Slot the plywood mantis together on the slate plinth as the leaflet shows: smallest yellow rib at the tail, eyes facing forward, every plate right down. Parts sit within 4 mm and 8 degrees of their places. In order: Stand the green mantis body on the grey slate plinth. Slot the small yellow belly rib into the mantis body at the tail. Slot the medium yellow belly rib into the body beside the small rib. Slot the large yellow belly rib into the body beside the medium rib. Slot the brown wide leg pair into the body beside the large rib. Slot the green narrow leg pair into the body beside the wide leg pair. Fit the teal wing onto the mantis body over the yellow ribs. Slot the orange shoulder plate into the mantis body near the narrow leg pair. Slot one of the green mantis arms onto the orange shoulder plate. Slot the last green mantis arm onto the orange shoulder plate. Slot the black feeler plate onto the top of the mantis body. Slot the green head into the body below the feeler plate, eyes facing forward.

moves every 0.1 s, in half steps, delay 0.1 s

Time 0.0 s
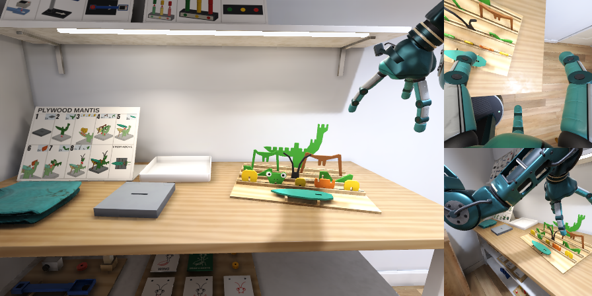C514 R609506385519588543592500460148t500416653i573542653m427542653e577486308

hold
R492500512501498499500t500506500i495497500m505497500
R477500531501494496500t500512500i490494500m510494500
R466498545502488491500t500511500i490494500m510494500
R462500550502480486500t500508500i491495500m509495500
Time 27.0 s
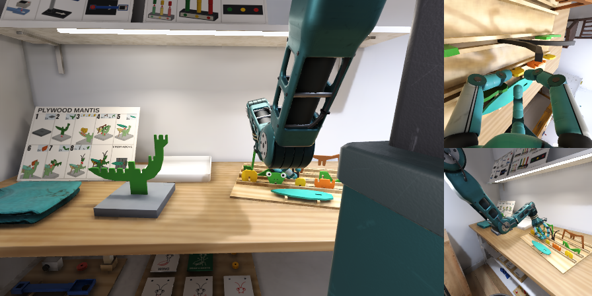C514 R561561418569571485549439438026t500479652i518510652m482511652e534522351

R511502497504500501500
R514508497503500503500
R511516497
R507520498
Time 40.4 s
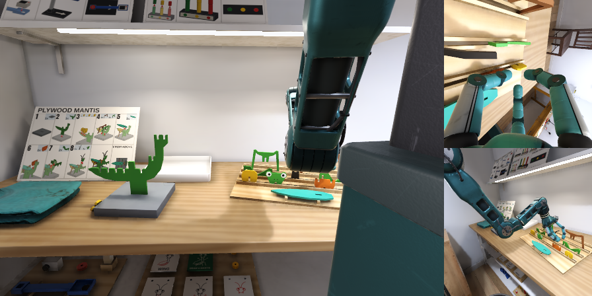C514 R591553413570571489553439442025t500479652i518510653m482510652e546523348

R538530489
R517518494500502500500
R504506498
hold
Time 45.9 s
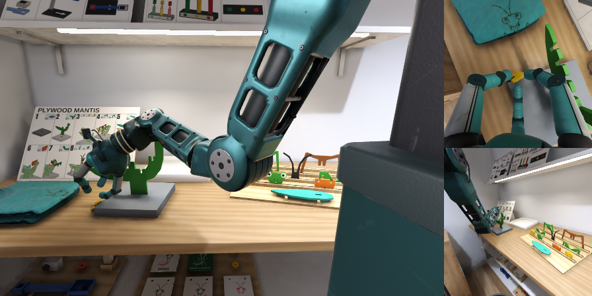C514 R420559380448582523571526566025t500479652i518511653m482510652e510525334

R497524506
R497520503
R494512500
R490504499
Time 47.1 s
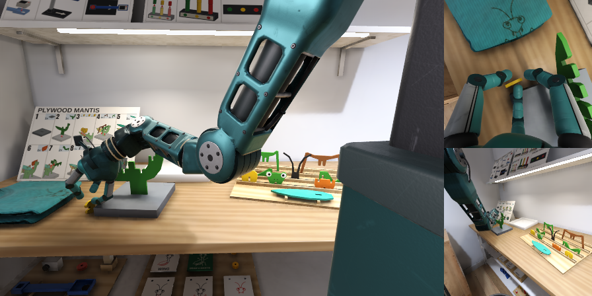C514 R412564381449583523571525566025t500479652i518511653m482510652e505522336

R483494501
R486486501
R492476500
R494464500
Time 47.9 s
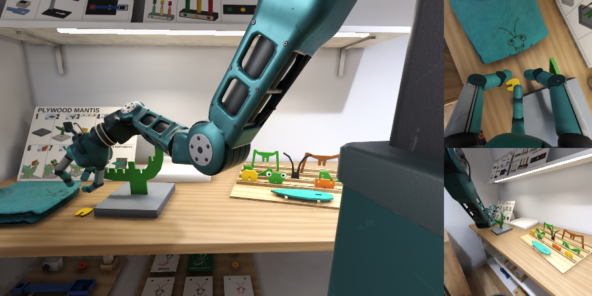C514 R408554381448582523571526566025t500479652i518511653m482510652e501520338

R500476500
R500490500
hold
hold
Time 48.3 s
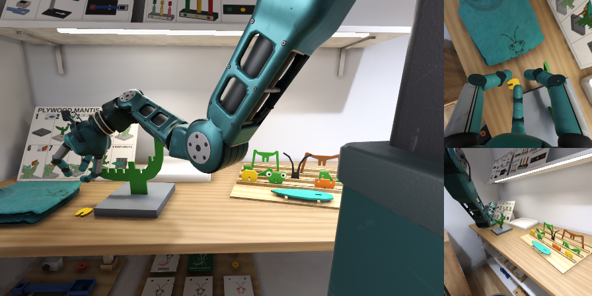C514 R408548381449582523571526566025t500479652i518511653m482510652e500519339

Rm499501500
Rt500491503i508505502m491505503
Rt500470506i526515505m474515506
Rt500454504i543525503m457525503
Rt500453498i545526497m456526497
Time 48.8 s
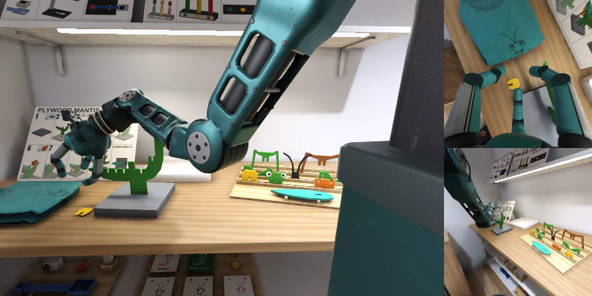C514 R408548381449582523571526566064t500458658i534520657m465520657e500519339

Rt500467494m469518494
Rt500483495m485509495
Rt500493498
Rt500497499i502501499
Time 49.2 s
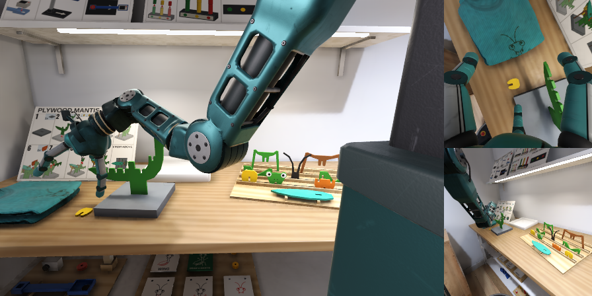C514 R408548381449582523571526566148t500417653i572541653m428542653e500519339

hold
R501498501t500506500i498499500m503498500
R507486507504502498500t500514500i493496500m508496500
R513468512507502498500i490494500m510494500
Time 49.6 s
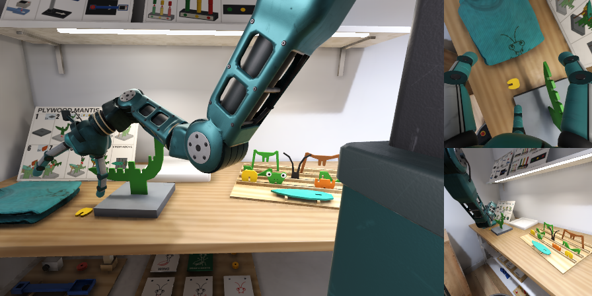C514 R408548381449583524571525566146t500420653i571541653m429541653e501519339

R515444511506504500500t500509500i490494500m510494500
R509424508500504503500t500505500i490494500m510494500
R497408506496502507500t500504500i490494500m510494500
R489400506492500512500t500504500i490494500m510494500
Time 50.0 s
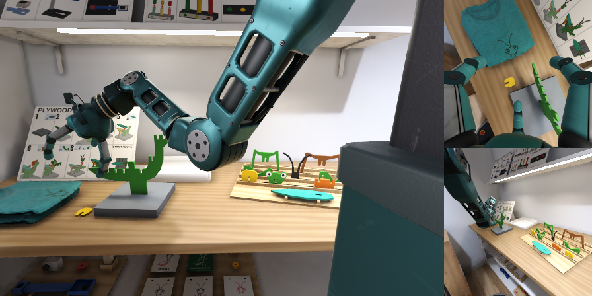C514 R410536383449581527572524565117t500432653i558533653m443533653e500518340

R486398506491500513500t500506500i490494500m510494500
R486400509491500513500t500507500i490494500m510494500
R488398510492500514500t500508500i490494500m510494500
R489398509492500514500t500509500i490494497m510494497
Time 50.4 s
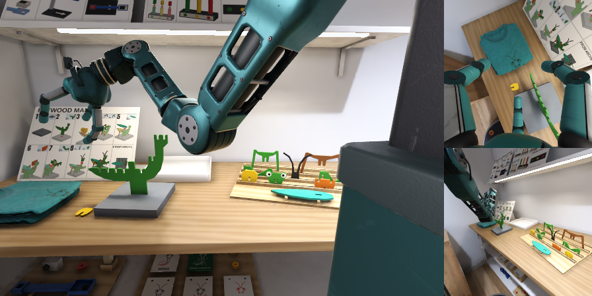C514 R407515385441578522570535563093t500440653i545526653m455526653e496513346

R489396506492500512500t500509500i490494492m510494492
R490400502493500510500t500508500i490494488m510494488
R489410498495500509500t500510498i491495487m509495487
R490428493496500507500t500512492i496498493m504498493
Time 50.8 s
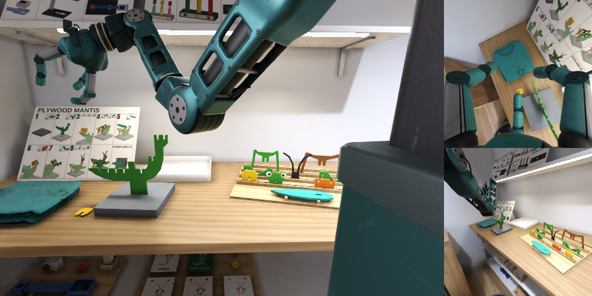C514 R405494385435574518566544561064t500451653i531518643m469518643e490505352

R493458493496500504500t500512489i497498496m503499496
R497484497t500511487
Rt500508497i495497497m505497497
Rt500498502i500500499m501500500
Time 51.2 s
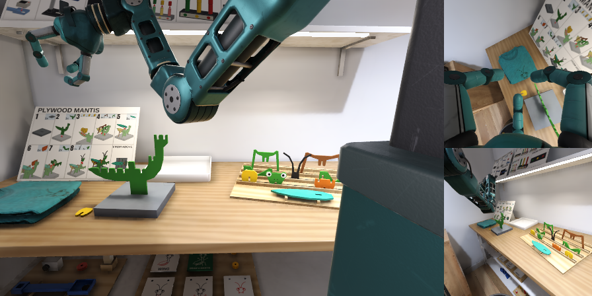C514 R404486384433572517565547560047t500467640i527516637m473516637e487500355

R501502501t500500498
R500512500t500502497i498499499m502499499e501512499
R500526500t500506497i493496497m507496496e501528499
R500544500t500501497i501501501m499501500e501542499
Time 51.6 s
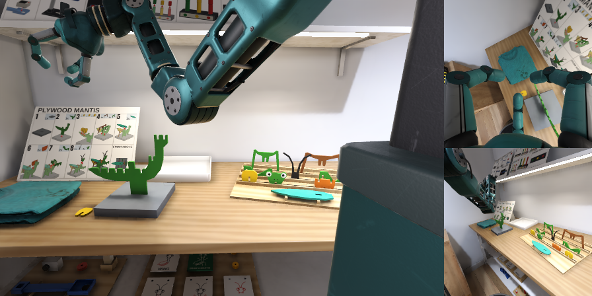C514 R404488385433572517565547560043t500468639i525515635m475514635e488501355

R500552500e503548497
R500552500e504550496
R500546500e501546499
R501534499e496538502
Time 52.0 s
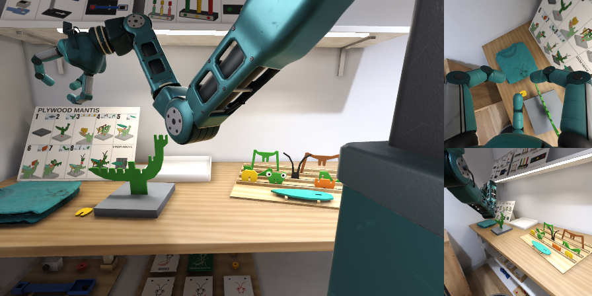C514 R404498385433572517565547560045t500469636i527515636m474515636e488510354

Re494522503
R500502500
hold
hold
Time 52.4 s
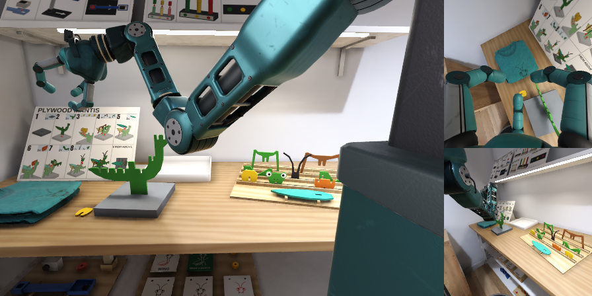C514 R404501385433572517565547560046t500469636i527516636m473515636e487516355

hold
R491480489497502500500
R482460478494502500500
R472460463494502497500
R466482455493502493500
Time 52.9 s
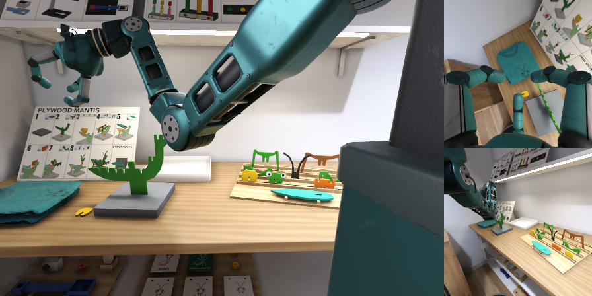C514 R402497383433572516566548558046t500469636i527516636m473515636e485513355

R461510448492504488500
R461532445494506483500
R465560443493508478500
R472580447493506475500
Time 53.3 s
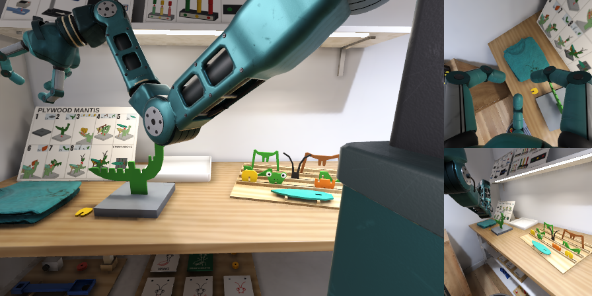C514 R395498372439578514571545554046t500469636i527516636m473515636e478510349

R484594458493506472500
R495600470493506472500
R509606484493504472500
R518606495493504472500
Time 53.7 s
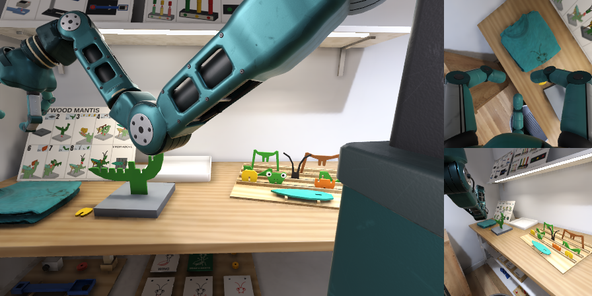C514 R391516363456589512581533549046t500469636i527516636m473515636e476513342

R526604502493504472500
R529602507492502473500
R536600514492502473500
R539598522490504475500
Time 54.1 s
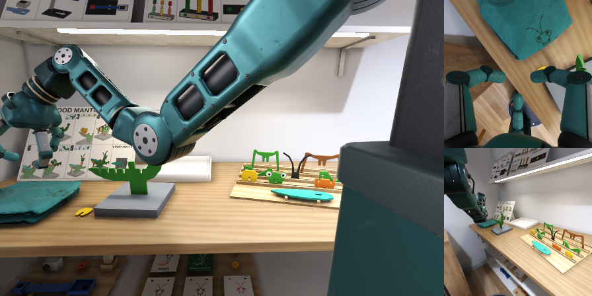C514 R396538363475597507587519545046t500469636i527516636m473515636e478516340

R541596529492504476500
R540590537492504479500
R534578542494504483500
R526560546495504487500
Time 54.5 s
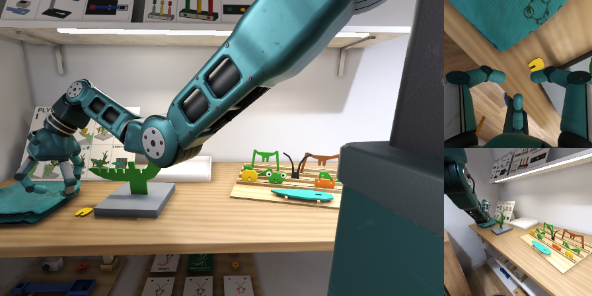C514 R405559368493600501590506542046t500469636i527516636m473515636e481518342

R516540542500504492500
R510524534
R504510520501502499500
hold
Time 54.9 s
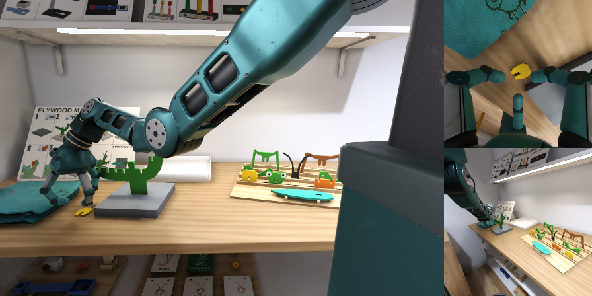C514 R409568377499600500592501540046t500469636i527516636m473515636e481514347

R500500503
hold
R500504503
R499518504
R500534506
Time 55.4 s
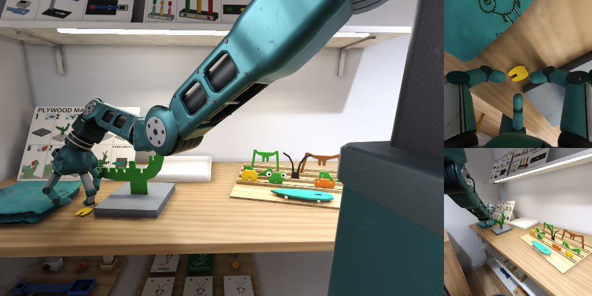C514 R409569377500600500592500539045t500469636i526515636m473515636e480514348

R500536506i502501500
R499528501
R499520499i501500500
R501516499i499500500
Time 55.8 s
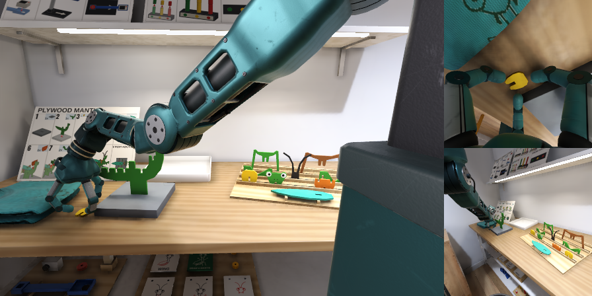C514 R409575378500600500592500539046t500469636i528516636m473515636e480513348

R500510500
R500506500t500499500i501500500m499501500
hold
R500502500t500502500i498499500m502499500
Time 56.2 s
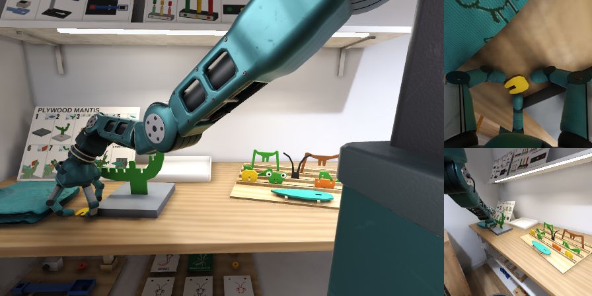C514 R409577378500600500592500539046t500468636i527516636m473516636e480513348

Rt500504501i496498501m504498501
hold
Rt500505500i496498500m504498500
Rt500505500i496498500m504498500
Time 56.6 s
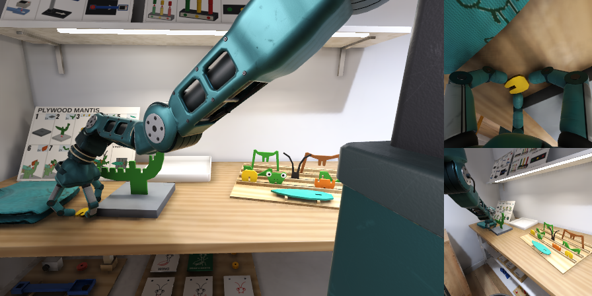C514 R409577378500600500592500539039t500472637i524514636m476514636e480513348

Ri496498500m504498500
Rt500498500i496498500m500500501
Ri496498500m499500500
Rt500501499i499499499m502499499
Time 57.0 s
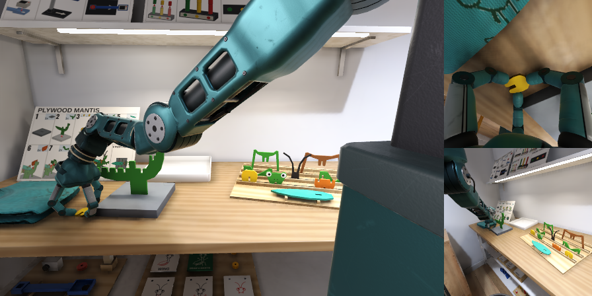C514 R409577378500600500592500539033t500474637i520512636m478513636e480513348

Rt500504498i497498497m505497497
Rm505497498
R500502500i497498498m505497498
R500500500i498499499
R500496500i498499500
R500490500
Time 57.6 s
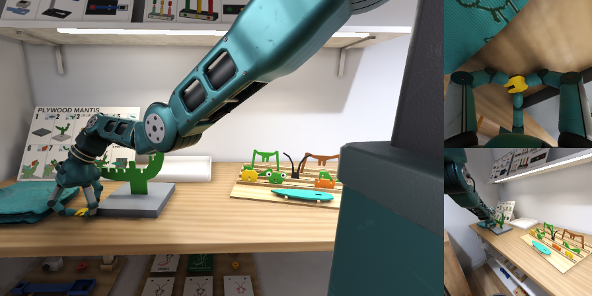C514 R409577378500600500592500539031t500474636i519511635m479512636e480513348

R500482500
R500480500
R500480500
R500480500
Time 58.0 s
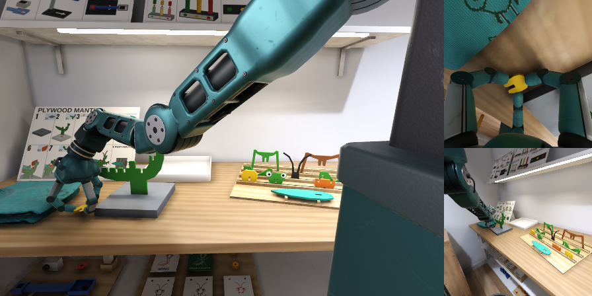C514 R409574378500600500592500539031t500474636i519511635m479512636e480513348

R500480500
R500482500
R500488500
hold
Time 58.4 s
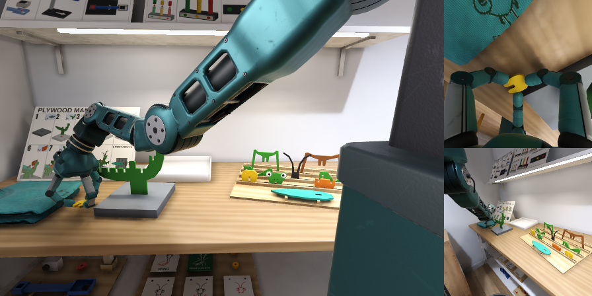C514 R409570378500600500592500539031t500474636i519511635m479512636e480513348

hold
hold
R500496500
R500488500e501490499
R500474500e501474499
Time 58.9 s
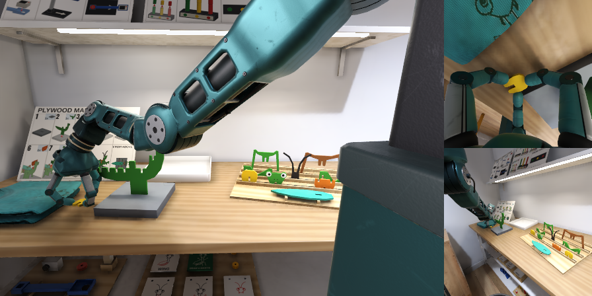C514 R409570378500600500592500539031t500474636i519511635m479512636e480513348

R501462499e501462499
R501452499e500458500
R501448499e500458500
R500452500e500456500
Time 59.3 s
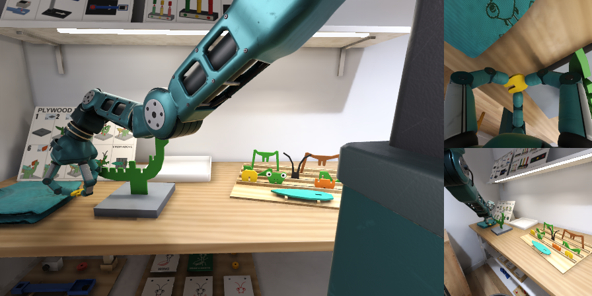C514 R409561378500600500592500539031t500474636i519511635m479512636e480507348

R500456500e500456500
R500458500e500456500
R500456500e500456500
R500456500e500456500
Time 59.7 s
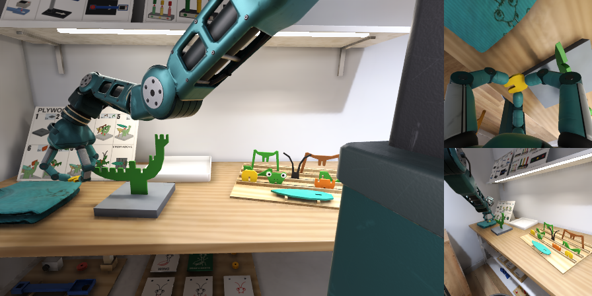C514 R409552378500600500592500539031t500474636i519511635m479512636e480498348

R500454500e500456500
R500456500e500458500
R501460501e500458500
R501460501e500458500
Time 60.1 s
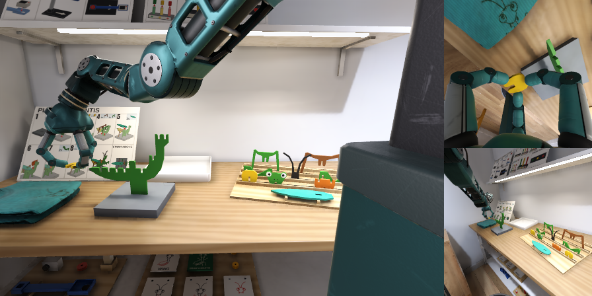C514 R409542378500600500592500539031t500474636i519511635m479512636e480489348

R500460500e500458500
R500460500t500504499i498500500m506497497e500458500
R500466500e500458500
R500478500e500468500
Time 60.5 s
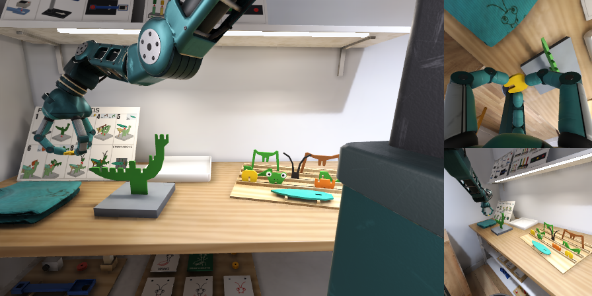C514 R409534378500600500592500539031t500474636i519511636m479512636e480480348

hold
Rt500503499i499500500m504498498
hold
Rt500503498
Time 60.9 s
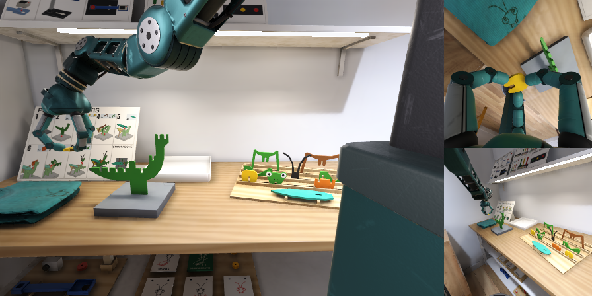C514 R409533378500600500592500539031t500474637i519511636m479512636e480476348

hold
R503496500503498500500
R510488504507490498500
R519486506514482497500
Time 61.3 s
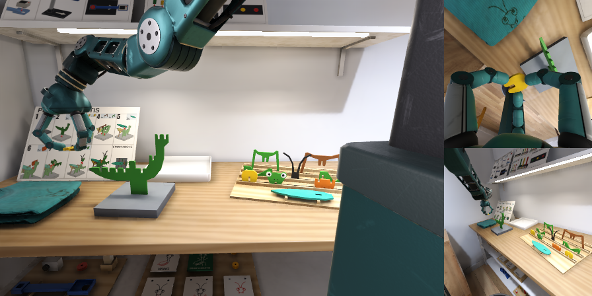C514 R409532378500600501592500540031t500474636i519511636m479512636e480476348

R524492509520476496500
R530500506521472495500
R533504509522468493500
R533504509522468493500
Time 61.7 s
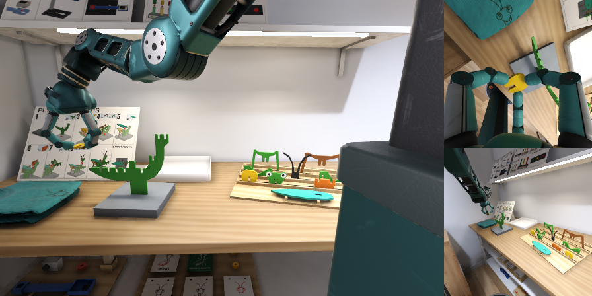C514 R415531380501599515583491555031t500474636i519511637m479512636e483480346

R534506507522468493500
R533506506521468495500
R534506504521468495500
R534504504521468492500
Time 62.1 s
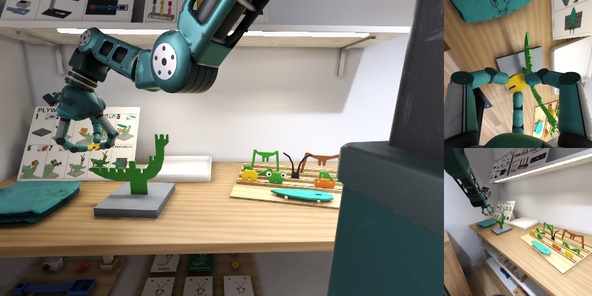C514 R422532382499595530567478571031t500474636i519511637m479512636e487486342

R534504501519466491500
R534504499519466491500
R535504497519466491500
R535504497517466491500
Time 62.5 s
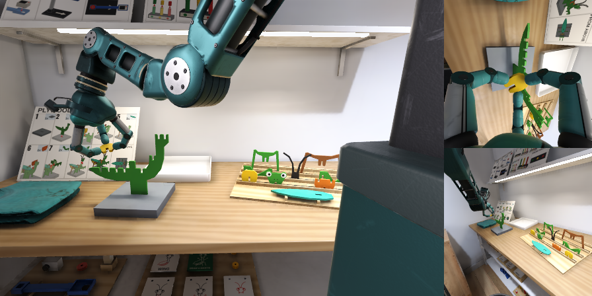C514 R429533383496590543547463580031t500474636i519511637m479512636e492492338

R534502496517466491500
R531502496515466489500
R530502495515466489500
R525500496517466491500
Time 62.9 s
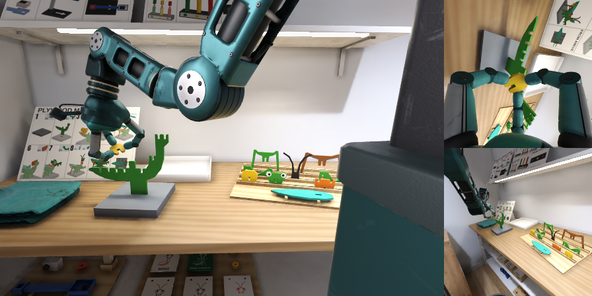C514 R435533382489585552523452584031t500474636i519511637m479512636e498497334

R515498498518466495500
R508496500518468498500
R506496503520468499500
R502496504520466499500
